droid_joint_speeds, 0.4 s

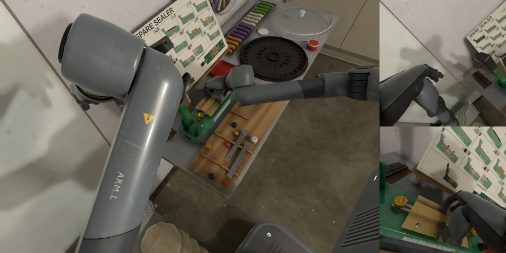R joints 30 46 -47 91 21 -56 59, 650 -237 927, 3 1 -100, 99 -12 3, 8, tips 17 29 107, 25 62 109, 6 45 64, -14 42 57. L joints 66 64 -35 118 65 -96 59, 584 167 1312, 0 0 -100, -100 0 0, 96, tips 17 13 122, 29 -106 123, 6 -107 125, -18 -107 121. Torso joints 782. Base. Camera 268 260 1660, 41 -37 -83, -74 -67 -7

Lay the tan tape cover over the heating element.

[-0.01, -0.05, -0.02, -0.08, -0.05, 0.06, 0.01, 1.00, 0.002, -0.004, 0.000, 0.000, 0.002, 0.002, 0.000, 0.000, 0.000, 0.000, 0.000, 0.000, 0.00, 0.00, 0.00, 0.00, 0.00, 0.00, 0.00, 0.00, 0.000, 0.000, 0.000, 0.000, 0.000, 0.000, 0.000, 0.000, 0.000, 0.000, 0.000, 0.000, 0.000, 0.000, 0.000, 0.000]
